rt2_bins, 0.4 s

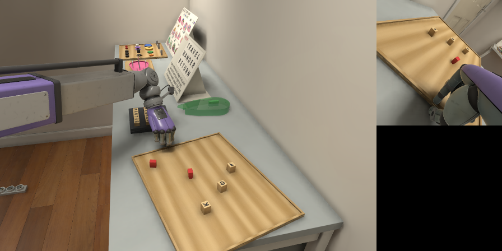R 686 184 842, 0 0 -100, -4 -100 0, 0, tips 15 34 122, 17 53 120, 6 36 87, -8 32 79, -18 32 70. Base. Camera 329 -473 1385, 47 70 -53, 83 -55 1

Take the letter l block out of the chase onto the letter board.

0 141 140 128 129 128 123 255 128 128 128 128 128 128 128 128 128 128 128 128 128 128 128 128 128 128
